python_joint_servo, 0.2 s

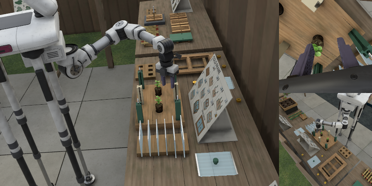R joints -27 105 88 97 75 90 -109, 720 -203 197, 0 0 -100, 63 -78 0, 44. Torso joints 614. Base. Camera 363 -1466 1058, 13 82 -56, 97 -23 -11
arm.servo_j([-0.465, 1.835, 1.533, 1.687, 1.309, 1.576, -1.907])
arm.gripper.move(0.044)
torso.move(0.614)
base.move(0.000, 0.000, 0.000)

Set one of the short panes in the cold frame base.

arm.servo_j([-0.430, 1.824, 1.511, 1.740, 1.315, 1.584, -1.702])
